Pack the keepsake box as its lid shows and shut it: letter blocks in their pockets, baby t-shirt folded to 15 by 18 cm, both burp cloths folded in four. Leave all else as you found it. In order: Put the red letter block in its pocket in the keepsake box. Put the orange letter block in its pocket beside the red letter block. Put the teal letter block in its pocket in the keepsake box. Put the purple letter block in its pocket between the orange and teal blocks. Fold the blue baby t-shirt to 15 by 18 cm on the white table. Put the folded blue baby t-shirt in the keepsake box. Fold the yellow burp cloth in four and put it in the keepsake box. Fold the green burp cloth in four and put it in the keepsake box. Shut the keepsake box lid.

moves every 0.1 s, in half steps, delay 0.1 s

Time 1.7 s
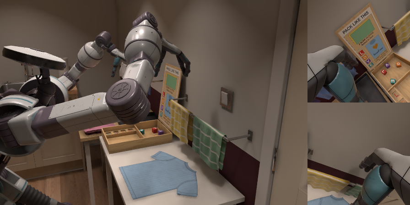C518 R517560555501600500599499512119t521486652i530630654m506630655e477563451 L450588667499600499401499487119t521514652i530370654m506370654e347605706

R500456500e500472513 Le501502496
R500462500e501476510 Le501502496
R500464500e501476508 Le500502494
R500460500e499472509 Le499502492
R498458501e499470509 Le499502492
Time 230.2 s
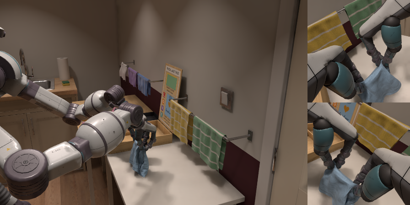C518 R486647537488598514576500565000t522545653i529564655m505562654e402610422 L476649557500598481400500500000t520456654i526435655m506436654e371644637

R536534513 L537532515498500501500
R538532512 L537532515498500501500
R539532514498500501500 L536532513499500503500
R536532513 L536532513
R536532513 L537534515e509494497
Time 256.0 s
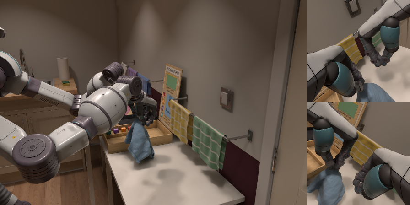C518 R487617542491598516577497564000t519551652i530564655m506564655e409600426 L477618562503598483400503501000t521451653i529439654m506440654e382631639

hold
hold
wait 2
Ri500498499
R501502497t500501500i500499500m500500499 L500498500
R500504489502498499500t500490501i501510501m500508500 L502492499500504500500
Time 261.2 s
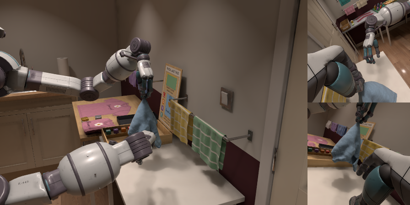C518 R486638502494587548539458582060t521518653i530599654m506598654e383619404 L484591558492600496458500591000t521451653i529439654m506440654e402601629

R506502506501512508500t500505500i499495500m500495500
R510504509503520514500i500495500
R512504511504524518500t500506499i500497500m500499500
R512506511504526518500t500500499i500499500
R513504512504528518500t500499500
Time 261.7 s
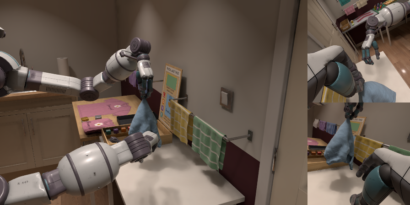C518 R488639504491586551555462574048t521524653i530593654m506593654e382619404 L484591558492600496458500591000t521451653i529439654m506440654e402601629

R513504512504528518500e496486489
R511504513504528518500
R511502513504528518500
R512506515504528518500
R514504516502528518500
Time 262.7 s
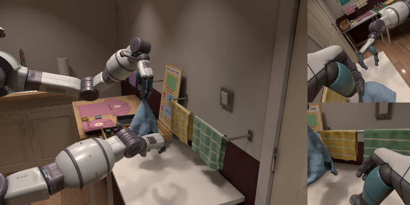C518 R494641513493578562592480535051t521522653i530593654m506594654e382614401 L485591558492600496458500591000t521451653i529439654m506440654e402601629

R506506523511530509500
R507506525511530509500
R507504525511530509500
R507506525511530509500e498532518
R507506527511530509500
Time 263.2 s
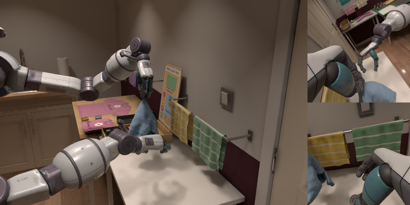C518 R497642519506570571599487504051t521522653i530593654m506594654e381619403 L484591558492600496458500591000t521451653i529439654m506440654e402601629

R507506527511530509500
R509504526511530507500
R507504527511530507500
R507504525511528507500
R507504519509524507500
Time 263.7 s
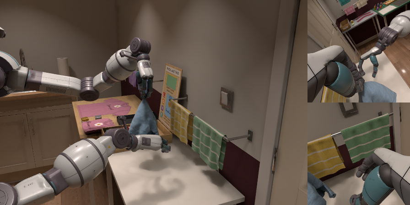C518 R500643527521564574597495477051t521522653i530593654m506594654e380631411 L484591558492600496458500591000t521451653i529439654m506440654e402601629

R505504515506518506500
R502502512503512503500
hold
R501500502500502500500
hold
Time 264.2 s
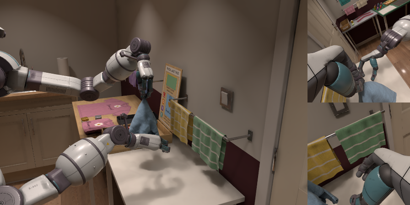C518 R501643529527561574594500466051t521522653i530593654m506594654e380638419 L484591558492600496458500591000t521451653i529439654m506440654e402601629

hold
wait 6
R499504503506500498500
R495510504513502495500
R491516505518504492500e468532505
R490520508522504490500
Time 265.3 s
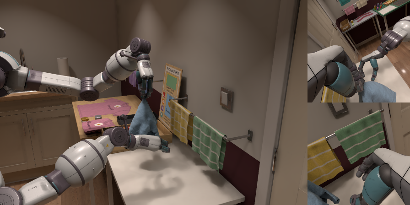C518 R501644530528558577594500465051t521522653i530593654m506594654e378641419 L484591558492600496458500591000t521451653i529439654m506440654e402601629

R491520510526504489500
R489524510526504489500
R489522510526506489500
R491520510526506489500
R491520511528506488500
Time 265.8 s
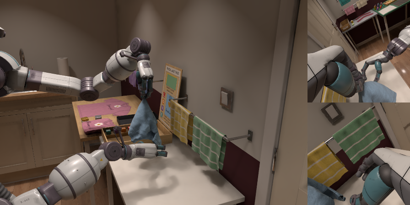C518 R498648532536537586592500462051t521522653i530593654m506594654e367653424 L485591558492600496458500591000t521451653i529439654m506440654e402601629

R494520513526504489500
R498520518522504490500
R502516523518504492500
R507516532511504496500
R511512538
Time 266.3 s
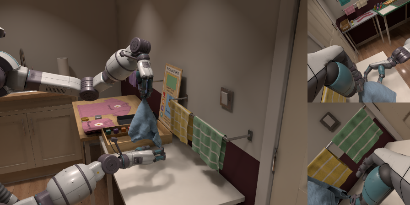C518 R497652537541516590591500458051t521522653i530593654m506594654e356667438 L484591558492600496458500591000t521451653i529439654m506440654e402601629

R516508541
R517508543e519504538
R517506543e521502537
R518504540e518504540
R515506537
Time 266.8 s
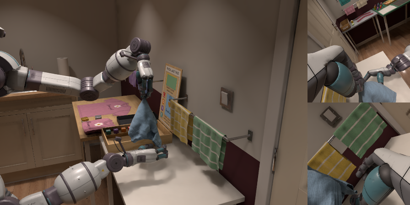C518 R501655546542514590591500458051t521522653i530593654m506594654e359669449 L484591558492600497458500591000t521451653i529439654m506440654e402601629

R513506531 L500500500
R510502524
R506502517
hold
R501502502
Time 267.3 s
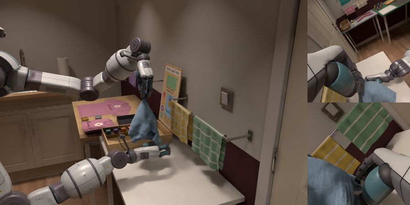C518 R504655555542513590591500458051t521522653i530593654m506594654e362670457 L485591558492600497458500591000t521451653i529439654m506440654e402601629

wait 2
Rt500504500i500497500m500497500
Rt500505500i500496500m500495500
Rt500505500i500496500
Rt500504500i500496500m500496500
Rt500504500i500496500m500496500
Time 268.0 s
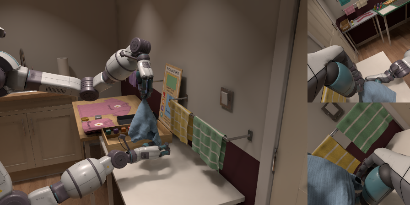C518 R505656555542514590590500457042t521527653i530589654m506589654e362670458 L484591558492600496458500591000t521451653i529439654m506440654e402601629

Rt500504500i500496500m500496500
Rt500504500i500496500m500496500
Rt500504500i500496500m500496500
Rt500504500i500496500m500496500
Rt500504500i500496500m500496500
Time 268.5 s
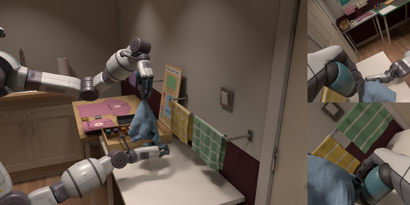C518 R505656555542514590590500457031t522532653i530583654m506583654e362670458 L484591558492600496458500591000t521451653i529439654m506440654e402601629

Rt500504500i500496500m500496500
Rt500505500i500496500m500496500
Rt500505500i500496500m500496500
Rt500505500i500495500m500496500
Rt500505500i500495500m500496500
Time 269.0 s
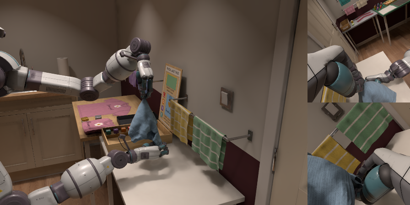C518 R505656555542514590590500457018t522539653i530577654m506577654e362670458 L484591558492600496458500591000t521451653i529439654m506440654e402601629

Rt500505500i500495500m500495500
Rt500505500i500495500m500495500
Rt499505500i500495500m500495500
Rt499505500i500495500m500495500
Rt500505500i500495500m500495500
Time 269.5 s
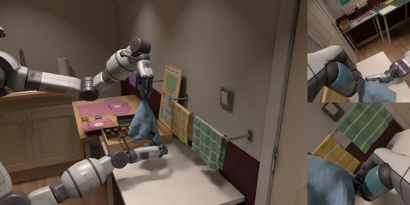C518 R505656555542514590590500457005t522545653i530570655m506571654e362670458 L484591558492600496458500591000t521451653i529439654m506440654e402601629

Rt500505500i500494500m500495500
Rt500507499i500493499m500495500
Rt500504499m500494500
Rt501511497i500492497m500497498
Rt502522492i499485494m500494496
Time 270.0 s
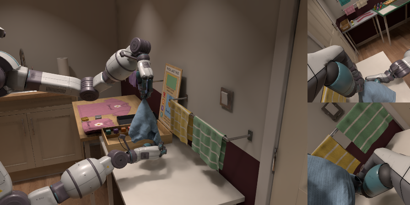C518 R505656555542514590590500457000t521547655i530566656m506564656e362670458 L484591558492600496458500591000t521451653i529439654m506440654e402601629

Rt503533487i499479491m501491494
Rt504534486i498477490
hold
Rt504533486
hold
hold
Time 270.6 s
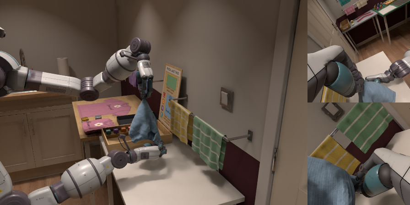C518 R505656555542514590590500457000t522550654i535564655m506564654e362670458 L484591558492600496458500591000t521451653i529439654m506440654e402601629

hold
Ri493480491
hold
hold
Ri492482492
hold
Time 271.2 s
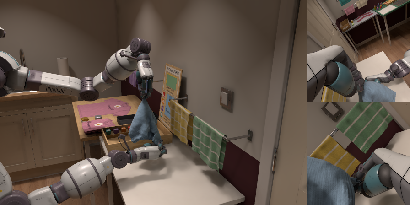C518 R505656555542514590591500457000t522550654i537562655m506564654e362670458 L484591558492600496458500591000t521451653i529439654m506440654e402601629

Ri494481491
Ri500478490
hold
hold
Ri497479491
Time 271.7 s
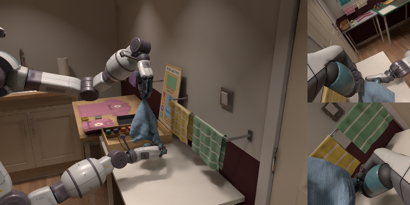C518 R505656555542514590590500457000t518551654i532564655m506566655e362670458 L484591558492600496458500591000t521451653i529439654m506440654e402601629

hold
hold
hold
hold
hold
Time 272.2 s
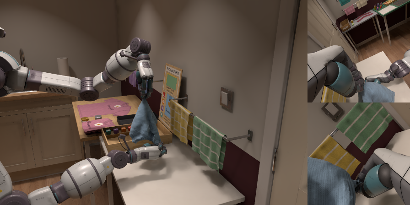C518 R505656555542514590590500457000t516551653i527564655m506566655e362670458 L484591558492600496458500591000t521451653i529439654m506440654e402601629

hold
hold
hold
hold
hold
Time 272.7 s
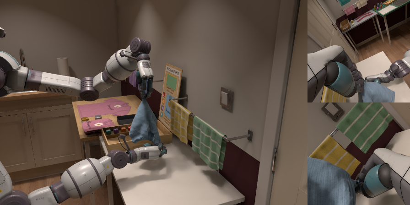C518 R505656555542514590590500457000t516551653i527564655m506566655e362670458 L484591558492600496458500591000t521451653i529439654m506440654e402601629

hold
hold
hold
hold
hold
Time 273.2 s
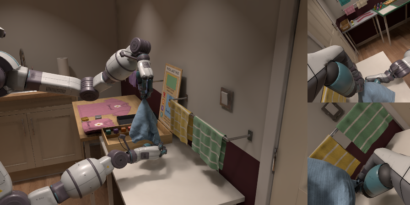C518 R505656555542514590590500457000t516551653i527564655m506566655e362670458 L484591558492600496458500591000t521451653i529439654m506440654e402601629

hold
hold
hold
R501498497
R502492489496496499500
R505486477492492501500 L500502500499498498500
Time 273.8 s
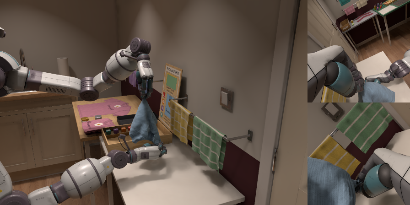C518 R505656555542514590590500457000t516551653i527564655m506566655e362670458 L484591558492600496458500591000t521451653i529439654m506440654e402601629

R511476464485486501500
R512470456481484500500 L499504498497496499500
R514466449479482501500 L500502500
R512470449480482503500 L500506500498496501500
R515466450480482503500 L501502502497496499500
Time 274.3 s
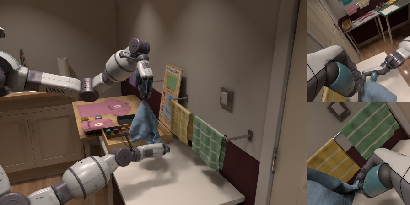C518 R507650547532526591595495468000t516551653i527565655m506566655e374655435 L484592558493600495456501590000t521451653i529439654m506440654e401602630

R513468451479482501500e561362402 L500504500
R512468449479480501500e558352410 L498504501497498499500
R511468447479480501500e548356426 L500504500497496499500
R512468449480482503500e541364441 L500508500
R515464450478482503500e537372455 L500506500497496499500
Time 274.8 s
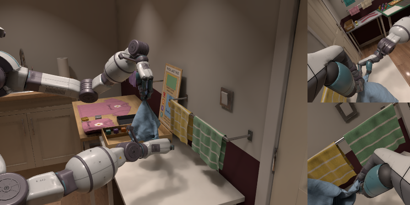C518 R509643534518542589598492484000t516551653i527565655m506566655e388622412 L485593558494600493453504588000t521451653i529439654m506440654e400604631

R513462453477482502500e531384466 L499508498497496499500
R509458459478482499500 L501508497497496499500
R506454464477486495500 L501508497495494498500
R502454470478488491500 L501510497493494498500
R500450475478490486500e499458485 L501512497492494496500
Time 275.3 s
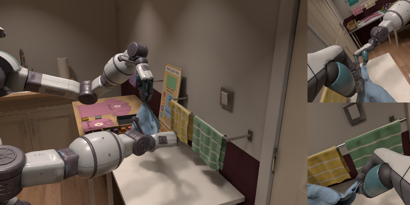C518 R512634522506558581599489500000t516551653i527565655m506566655e394596404 L485595557496599490449506586000t521451653i529439654m506440654e398608631

R500446477478490486500 L501512496492494496500
R499446479478490486500 L501514496492492496500
R497450480478490486500 L502516493490492497500
R499446479478490484500 L504514492490494497500
R499446479478490486500 L502516493492494496500
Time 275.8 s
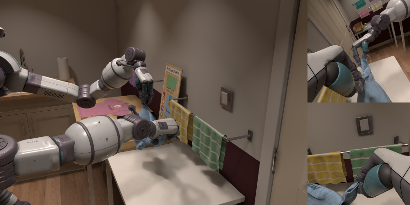C518 R511623516507571570597479511000t516551653i527565655m506566655e393586400 L485598556499599484445513582000t521451653i529439654m506440654e395614632

R497446480478490486500 L502516493492494496500
R498448482478490486500e499464492 L502518493490494497500
R499446484480492486500e499464492 L504518492490492497500
R497448486480492486500e497468492 L504518492492492496500
R496446489480492484500 L503516490492494494500
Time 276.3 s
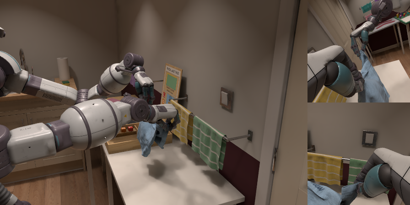C518 R511609510512582556592470524000t516551653i527565655m506566655e393578398 L486602554503597476441521578000t521451653i529439654m506440654e391621632

R493444492481494483500 L505516490492494494500
R490446497486498484500 L505522490492492494500
R492444501490500482500 L506520487491492493500
R491444505490500482500 L506520487491492493500
R492446507490500482500e496478495 L508520487491492493500
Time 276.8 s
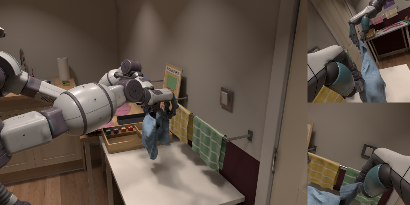C518 R510595507523587543586461533000t516551653i527565655m506566655e392572396 L488606551509595469437530571000t521451653i529439654m506440654e387629631

R491444510489498481500 L508522487489492493500
R491446510489498481500 L508520487489492493500
R491444510492500482500 L507522489491492493500
R490448508492500482500 L507520489491492493500
R492454507492500484500 L507520489494492494500
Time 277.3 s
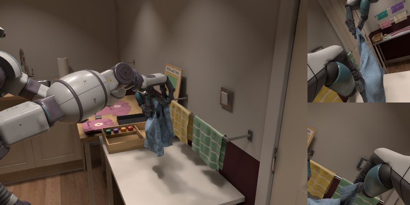C518 R508580509538586535578450537000t516551653i527565655m506566655e391568395 L490611547517591461434540564000t521451653i529439654m506440654e382637629

R494458506493500486500 L507514489494494494500
R493468505494500489500e500486500 L505510490494496496500
R497480503495500493500 L502508493
R498490501 L501504497499498498500
hold
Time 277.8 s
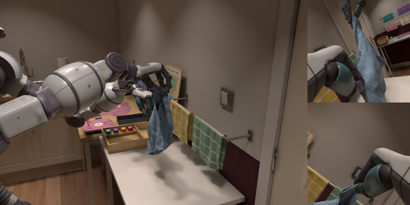C518 R507569510549582529571443541000t516551653i527565655m506567655e391565395 L492615544524587457433547557000t521451653i529439654m506441654e379642626

hold
hold
hold
hold
hold
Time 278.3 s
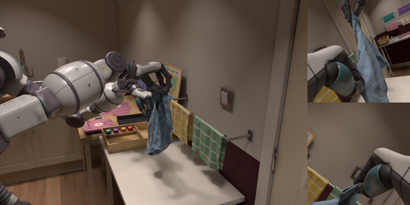C518 R507568510549582529571443541000t516551653i527565655m506567655e391565395 L492616544525587457432547557000t521451653i529439654m506441654e379642627

hold
hold
hold
hold
hold
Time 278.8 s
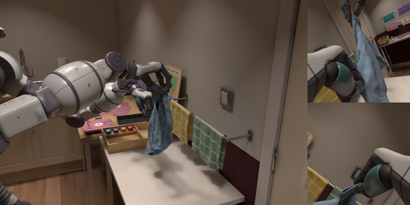C518 R507568510549582529571443541000t516551653i527565655m506567655e391565395 L492616544525587457432547557000t521451653i529439654m506441654e379642627

hold
hold
hold
hold
hold
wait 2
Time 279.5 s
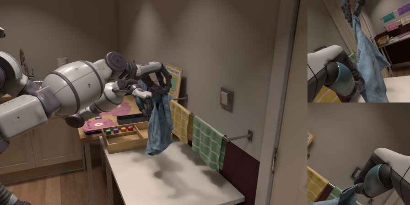C518 R507568510549582529571443541000t516551653i527565655m506567655e391565395 L492616544525587457432547557000t521451653i529439654m506441654e379642627

hold
hold
hold
hold
hold
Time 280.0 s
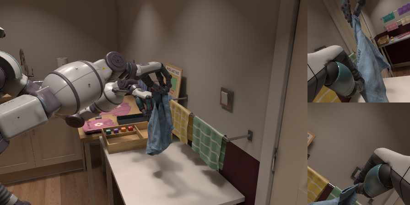C518 R507568510549582529571443541000t516551653i527565655m506567655e391565395 L492616544525587457432547557000t521451653i529439654m506441654e379642627

hold
hold
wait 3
L499502498t503475490i500516493m500506496
L501504497t501493496i501499499m500491499
L501504496t500516501i500477502m500475501
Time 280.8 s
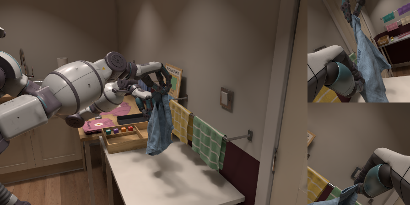C518 R507568510549582529571443541000t516551653i527565655m506567655e391565395 L492616544525587457432547557000t522450653i531439654m506440654e379642626

L501502496t500525501i499472501m500469501
L501502496t500526501i499475500
L501504497i499486499m500488500
hold
hold
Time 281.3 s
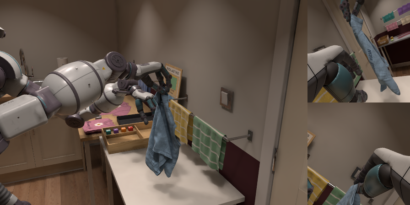C518 R507568510549582529571443541000t516551653i527565655m506567655e391565395 L492617543525587457432547557048t522476653i530408655m506408655e379643626

hold
hold
hold
L493502505
L484504510
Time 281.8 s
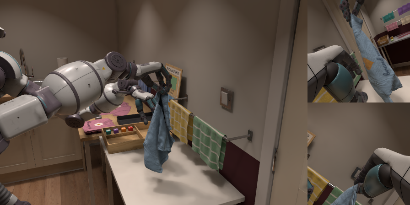C518 R507568510549582529571443541000t516551653i527565655m506567655e391565395 L492617543525587457433547557050t522477653i529407655m506407655e379643626

L474508516497500499500
L469508519
L465512521497500499500
L464510519
L463512515497500499500
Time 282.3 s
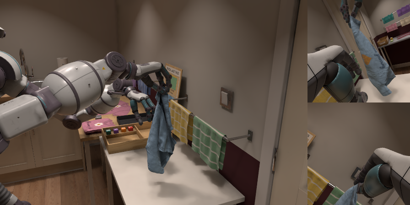C518 R507568510549582529571443541000t516551653i527565655m506567655e391565395 L485619547526586456433549556050t522477653i529407655m506407655e373647630

L463512511
L464516506498500501500
L464514500494498502500
L464516494493496505500
L464516489495496504500
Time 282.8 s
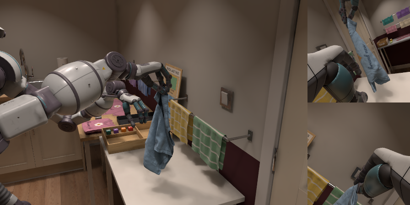C518 R507568510549582529571443541000t516551653i527565655m506567655e391565395 L476622549526585454433550554050t522477653i529407655m506407655e363653634

L469514485497498503500
L475512488497498503500
L482508491497498503500
L485506494
L492504496
